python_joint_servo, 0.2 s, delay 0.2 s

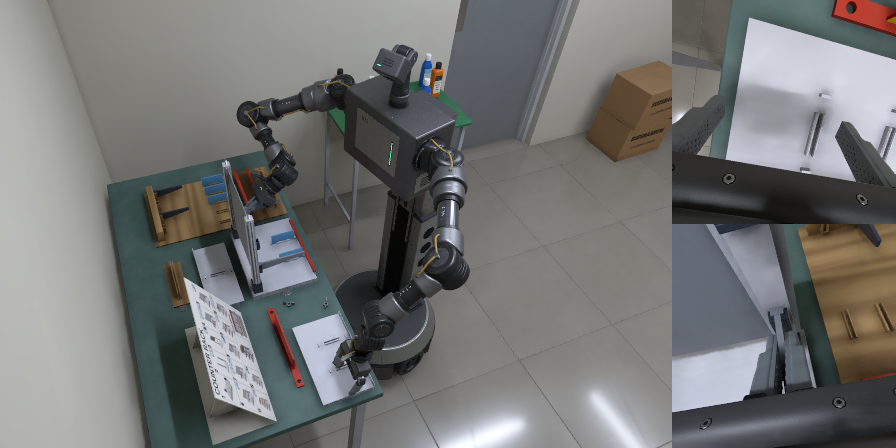R joints 63 45 -112 127 41 -93 -107, 516 -263 997, 73 -20 -65, -26 -96 1, 5. L joints 86 50 -124 73 -37 8 -75, 599 458 907, 25 -15 -96, -26 -96 8, 110. Torso joints 861. Base. Camera 1158 1083 2428, -44 -55 -72, -80 60 3
right.servo_j([1.095, 0.777, -1.948, 2.219, 0.724, -1.622, -1.860])
right.gripper.move(0.005)
left.servo_j([1.505, 0.867, -2.160, 1.279, -0.644, 0.148, -1.315])
left.gripper.move(0.110)
torso.move(0.861)
base.move(0.000, 0.000, 0.000)

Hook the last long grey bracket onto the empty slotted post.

right.servo_j([1.094, 0.776, -1.947, 2.218, 0.725, -1.622, -1.863])
right.gripper.move(0.020)
left.servo_j([1.466, 0.855, -2.157, 1.252, -0.615, 0.147, -1.321])
